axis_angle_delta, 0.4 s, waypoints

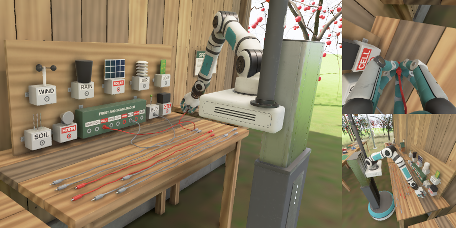R 640 -422 78, 58 -28 -77, -62 46 -64, 5, tips 0 -15 143, 12 -2 145, 6 7 142, -5 6 142, -9 -3 145. Base. Camera -370 1099 514, 58 -78 -25, -79 -60 6

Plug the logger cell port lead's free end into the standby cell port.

position: 2.1 1.9 -0.8; rotation: -0.17 -0.58 0.80 24.2; gripper: 1.8; thumb: 0.0 2.1 -1.5; index: -3.6 0.9 -3.3; middle: -1.9 -2.5 -2.7; ring: 1.8 -2.5 -2.7; little: 3.6 1.1 -3.5
